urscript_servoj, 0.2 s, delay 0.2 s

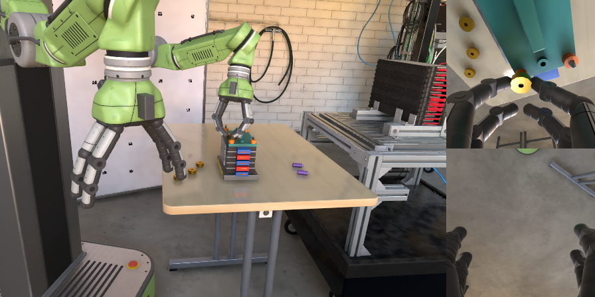R joints 34 -20 73 57 124 143 38, 411 -423 885, 0 0 -100, 61 79 0, 126, tips 18 -74 147, 18 74 147, -18 74 147, -18 -74 147. L joints -15 -2 45 64 64 -130 -120, 495 13 837, -4 -28 -96, 99 -11 0, 19, tips 19 18 147, 18 -18 146, -18 -10 144, -18 12 144. Torso joints 709. Base. Camera 606 -846 1099, -14 93 -33, 98 17 5
servoj([0.6006, -0.3467, 1.2757, 0.9961, 2.1669, 2.4879, 0.6562]) # right
rq_move(0) # right
set_thumb([0.018, -0.074, 0.147]) # right
set_index([0.018, 0.074, 0.147]) # right
set_middle([-0.018, 0.074, 0.147]) # right
set_ring([-0.018, -0.074, 0.147]) # right
servoj([-0.2615, -0.0370, 0.7774, 1.1174, 1.1127, -2.2701, -2.0916]) # left
rq_move(216) # left
set_thumb([0.019, 0.018, 0.147]) # left
set_index([0.018, -0.018, 0.146]) # left
set_middle([-0.018, -0.010, 0.144]) # left
set_ring([-0.018, 0.012, 0.144]) # left
set_torso([0.709])
set_base([0.000, 0.000, 0.0000])

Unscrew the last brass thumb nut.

servoj([0.6004, -0.3471, 1.2753, 0.9971, 2.1672, 2.4872, 0.6569]) # right
servoj([-0.3462, -0.2184, 0.8706, 1.2342, 0.7384, -1.9773, -1.2375]) # left
rq_move(247) # left
set_thumb([0.019, 0.005, 0.142]) # left
set_index([0.018, -0.003, 0.141]) # left
set_middle([-0.018, -0.002, 0.140]) # left
set_ring([-0.018, 0.003, 0.141]) # left
set_base([0.000, 0.000, 0.0002])
